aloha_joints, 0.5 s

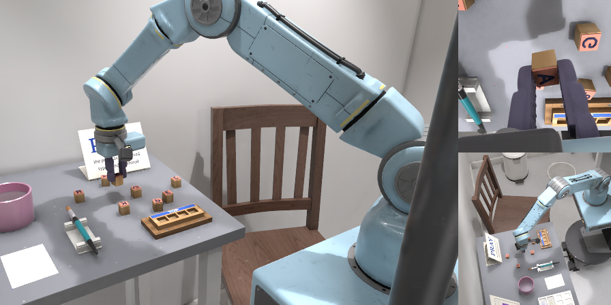R joints -28 54 -1 78 -13 56 0, 611 280 872, 0 0 -100, 19 -98 0, 19. Torso joints 530. Camera -230 563 1281, 75 -54 -37, -57 -82 4
[-0.482, 0.939, -0.022, 1.361, -0.234, 0.976, -0.001, 0.26, 0.530]

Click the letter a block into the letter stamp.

[-0.340, 0.726, 0.200, 1.863, -0.413, 0.668, -0.572, 0.00, 0.530]
